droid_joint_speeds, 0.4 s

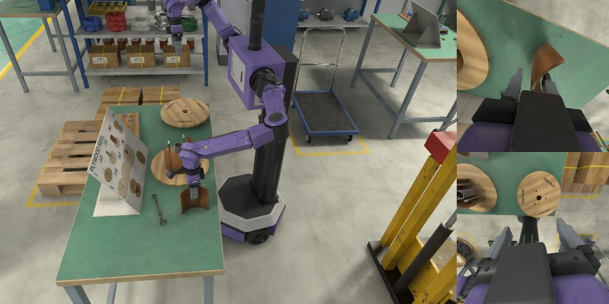R joints 151 37 64 103 98 118 -163, 402 -135 1297, 0 0 -100, 0 -100 0, 94. L joints 101 78 65 89 -60 -91 -147, 481 498 960, 0 0 -100, 6 100 0, 42. Torso joints 828. Base. Camera 656 1408 1981, -25 -71 -66, -95 30 3

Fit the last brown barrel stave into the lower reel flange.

[0.00, 0.00, 0.00, 0.00, 0.00, 0.00, 0.00, 0.00, 0.00, 0.00, 0.00, 0.00, 0.00, 0.00, 0.00, 0.70, 0.000, 0.000, 0.000, 0.000]
